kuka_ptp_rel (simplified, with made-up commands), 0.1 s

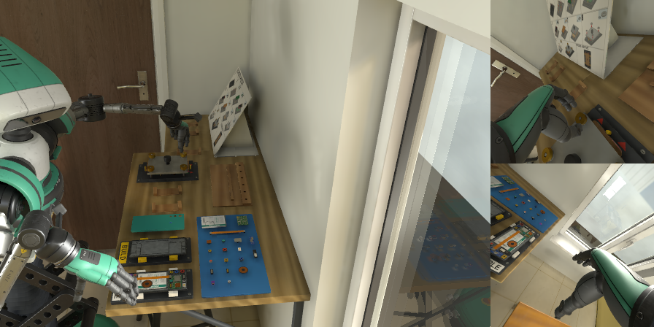R joints -4 46 60 135 72 -109 5, 322 -435 1029, 0 0 -100, 100 0 0, 96, tips 15 -12 123, 21 106 124, 4 106 125, -13 107 122, -28 104 102. L joints 67 72 -54 106 45 -106 99, 496 446 936, 1 0 -100, -26 -97 0, 34, tips 15 -23 124, 23 -72 125, 6 -72 125, -10 -40 66, -21 -39 59. Torso joints 220. Base. Camera 507 -1190 1761, 13 87 -48, 99 -13 3

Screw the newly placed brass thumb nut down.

L: PTP_REL {A1 -0.27, A2 0.00, A3 -0.10, A4 0.01, A5 -0.12, A6 0.25, A7 0.21}
L: GRIP(35.2)
L: SET_thumb({thumb_x 0.1, thumb_y 1.1, thumb_z -0.1})
L: SET_ring({ring_x 0.0, ring_y 0.0, ring_z 2.2})
